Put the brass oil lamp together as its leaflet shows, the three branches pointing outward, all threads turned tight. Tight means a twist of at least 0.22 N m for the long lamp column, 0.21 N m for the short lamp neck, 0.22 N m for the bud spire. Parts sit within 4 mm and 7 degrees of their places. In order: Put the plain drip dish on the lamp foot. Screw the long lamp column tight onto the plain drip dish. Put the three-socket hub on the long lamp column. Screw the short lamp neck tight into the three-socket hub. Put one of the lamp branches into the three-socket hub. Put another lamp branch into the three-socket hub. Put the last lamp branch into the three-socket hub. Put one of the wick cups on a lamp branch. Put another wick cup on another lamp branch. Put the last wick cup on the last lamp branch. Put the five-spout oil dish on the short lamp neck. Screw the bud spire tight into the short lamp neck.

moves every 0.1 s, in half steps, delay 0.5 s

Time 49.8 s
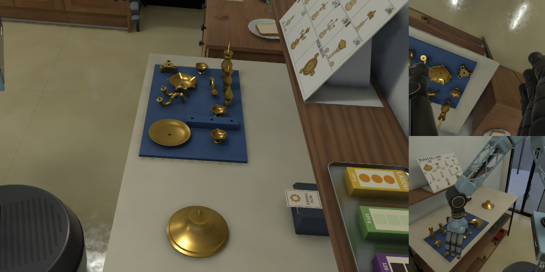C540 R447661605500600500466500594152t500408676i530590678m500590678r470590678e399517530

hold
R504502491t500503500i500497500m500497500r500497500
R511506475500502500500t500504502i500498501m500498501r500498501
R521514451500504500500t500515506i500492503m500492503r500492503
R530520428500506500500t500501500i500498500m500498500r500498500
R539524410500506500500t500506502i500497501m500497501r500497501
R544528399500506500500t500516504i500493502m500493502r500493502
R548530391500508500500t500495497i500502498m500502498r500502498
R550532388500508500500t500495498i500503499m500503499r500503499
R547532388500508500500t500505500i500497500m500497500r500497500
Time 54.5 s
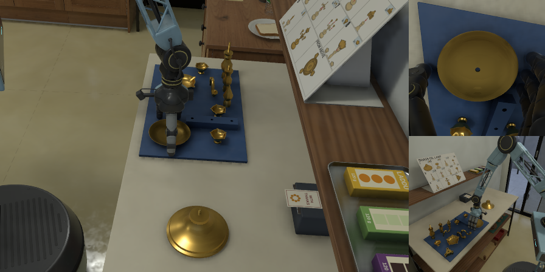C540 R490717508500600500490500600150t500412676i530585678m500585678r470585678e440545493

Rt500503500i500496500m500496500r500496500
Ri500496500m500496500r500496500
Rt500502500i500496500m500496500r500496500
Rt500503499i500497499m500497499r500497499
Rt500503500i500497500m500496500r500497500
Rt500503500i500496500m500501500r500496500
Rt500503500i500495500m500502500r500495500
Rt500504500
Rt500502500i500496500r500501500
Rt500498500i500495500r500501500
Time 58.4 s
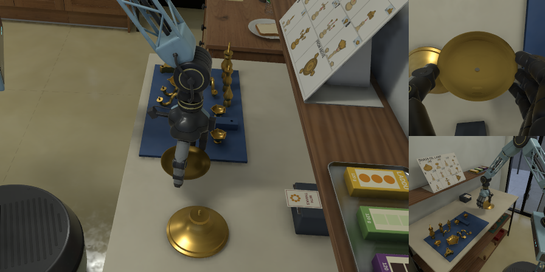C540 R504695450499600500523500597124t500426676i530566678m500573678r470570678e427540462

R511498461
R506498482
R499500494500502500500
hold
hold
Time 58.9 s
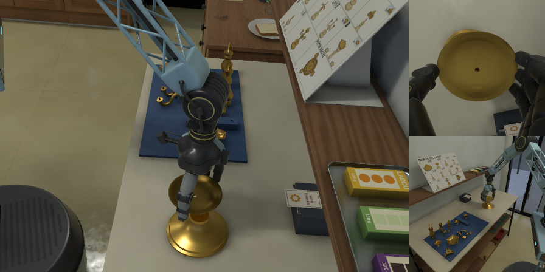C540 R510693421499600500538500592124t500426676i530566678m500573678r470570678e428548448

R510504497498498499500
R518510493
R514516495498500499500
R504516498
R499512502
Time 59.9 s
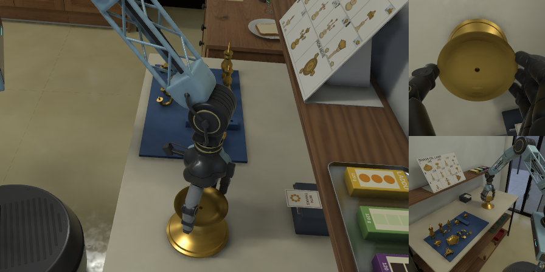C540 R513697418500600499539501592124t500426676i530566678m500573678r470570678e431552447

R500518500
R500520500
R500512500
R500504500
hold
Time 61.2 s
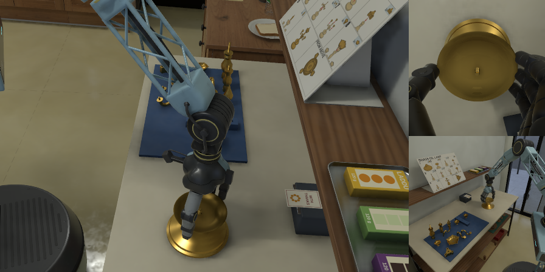C540 R513702418500600499539501592124t500426676i530567678m500573678r470570678e433555446

Rt500496499i500510492
Ri500508494
R500490500t500502499m500496500
R500476500t500507500m500492500
R499460502t500510500m500490500
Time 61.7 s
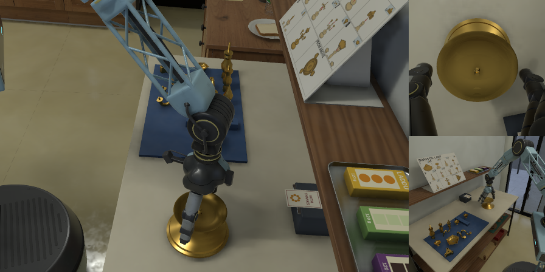C540 R513703418500600499539501592150t500411677i530614665m500585679r470618663e433555446

R499448504t500510499m500490499
R503448527499492502500t500509499m500490499
R508462563499480502500t500507499m500489500
R513478597502470501500t500506499m500489500
R516486613502464501500t500506500m500489500
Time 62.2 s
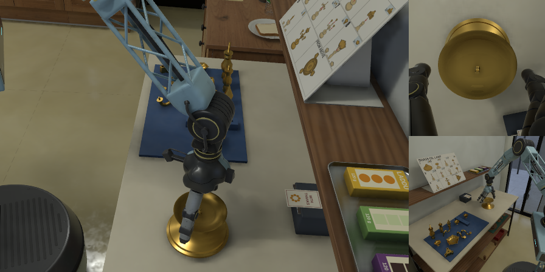C540 R513700418500600499539501592150t500412677i530625657m500586678r470625657e432554446

R516490621500462500500t500507500m500489500
R515490625500462500500t500508500m500489500
R515490625502462501500t500509500m500488500
R516488621502462501500t500509500m500488500
R517492622502462501500t500509500m500488500
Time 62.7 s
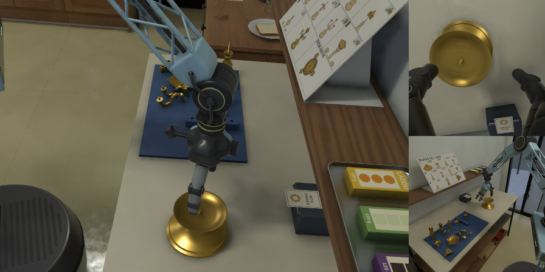C540 R515690430500600499527501596121t500424676i530625657m500569678r470625657e429547453

R516490623500462500500t500509500m500488500
R516490623500462500500t500509500m500495500
R516490621500464500500t500510500m500495500
R517492622502464501500t500510500m500497500
R517492622502462501500t500510500
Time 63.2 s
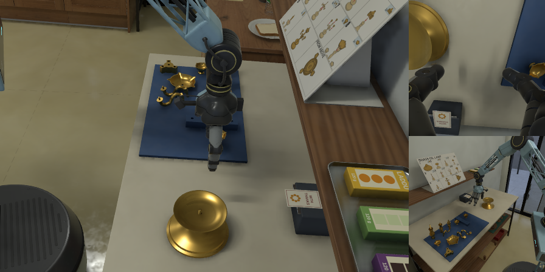C540 R519687462500600499492501600094t500435676i530625657m500552678r470625657e431543464

R515490622500462500500t500510500
R516488623501462498500t500503500m500494500
R516490623502462501500t500512498i500497503m500478495r500497503
R517492622502462501500t500502500i500500499m500500501r500500499
R516492621500462500500t500503500i500500499m500502500r500500499
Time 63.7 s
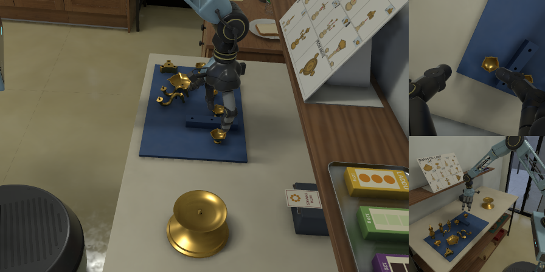C540 R525684498500600499455500589069t500448676i530625657m500541678r470625657e437544479

R515488622501462498500i500502498m500512502r500502498
R516490623501462498500
R517490622501462498500
R516492623500462500500
R516490623500462500500
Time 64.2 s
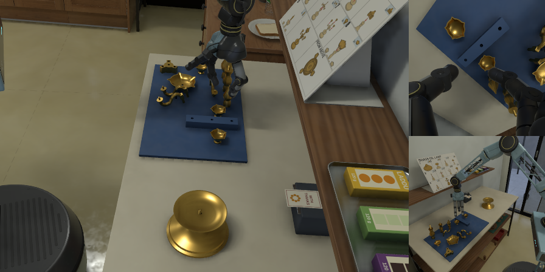C540 R529682528499600499429500570046t500459675i530623659m500528676r470623659e442548489

R516492621501464498500
R516492621501464498500
R514492612501464498500
R513494601501468498500
R510494577501476498500
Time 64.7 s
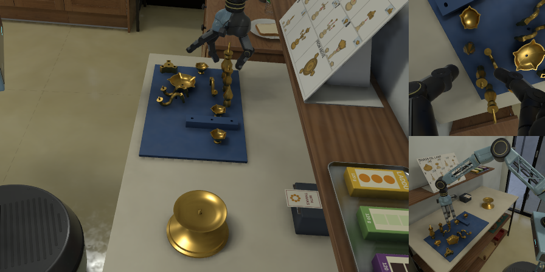C540 R534679564499600499407500537058t500458676i530625657m500539678r470625657e450559508

R507494555501484498500
R505496531501492498500
R502500511
R502500501500500500500
hold
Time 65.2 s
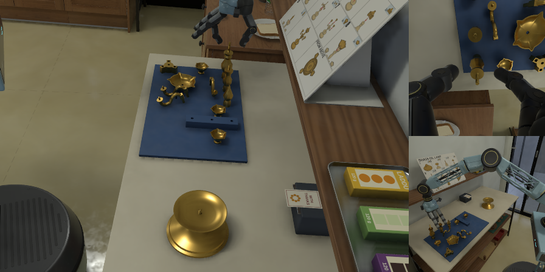C540 R537677591500600499400500509058t500458676i530625657m500539678r470625657e454569522

hold
R494512501
R492528501
R493548500
R497562500
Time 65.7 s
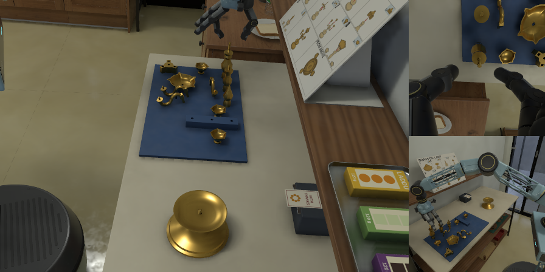C540 R539676599500600500400500501058t500458676i530625657m500539678r470625657e455573528

R498568499500498500500
R500568500
R498566499
R500564500
R500552500
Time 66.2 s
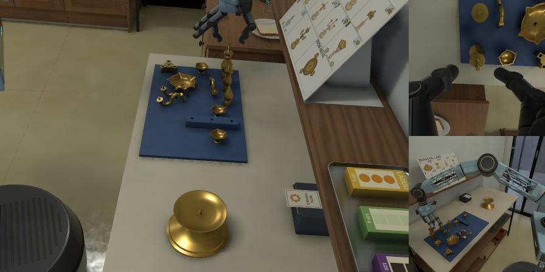C540 R538682599500600500400500501058t500458676i530625657m500539678r470625657e456575528

R500538500
R498526499
R498522499
R500514500
hold
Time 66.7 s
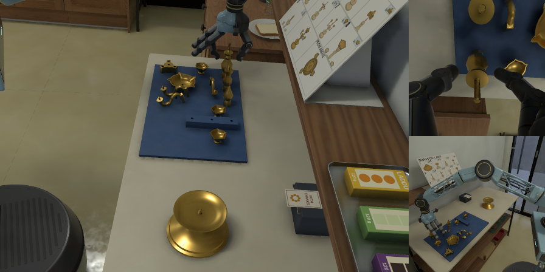C540 R537702599500600499400500500058t500458676i530625657m500539678r470625657e459585530

hold
hold
hold
Rt500503500m500497500
Rt500505500m500495500
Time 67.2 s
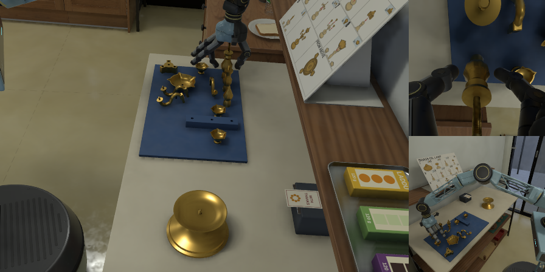C540 R537708599500600499400500500058t500458676i530625657m500539678r470625657e460588531

hold
Rt500505500m500495500
Rt500505500m500495500
Rt500505500
Rt500505500m500496500
Rt500505500m500496500
Rt500505500m500496500
Rt500505499i500499501m500492498r500499501
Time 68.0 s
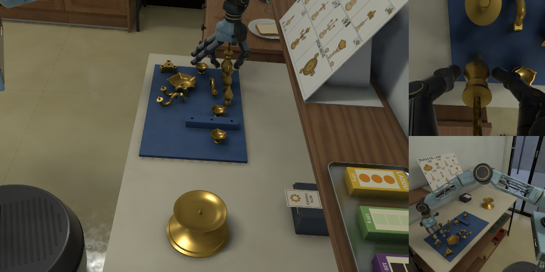C540 R537708599500600500400500500048t500463676i530625657m500534678r470625657e460588531

Rt500517495i500494505m500474491r500494505
Rt500528489i500493506m500458480r500493506
Rt500531487i500493506m500454477r500493506
Rt500532486i500492506m500453476r500492506
Ri500492506r500492506
Rt500531487i500492506r500492506
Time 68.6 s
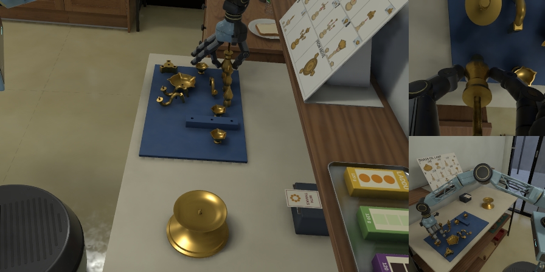C540 R537707599500600500400500500038t500468676i530624657m500530678r470624657e460588531

Ri500492505r500492505
Ri500492505r500492505
Ri500493504r500492505
R501496498i500492504r500492504
hold
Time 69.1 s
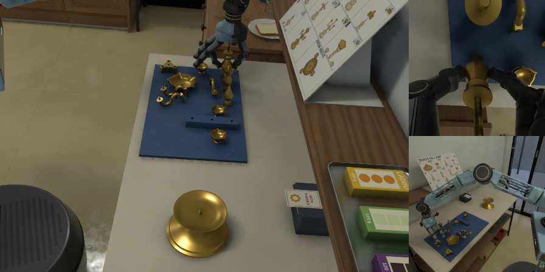C540 R537708599500600500400500500035t500470675i530613666m500528677r470613666e460588531

Ri500494503
Ri500495502r500496502
hold
R498494499
R498484499
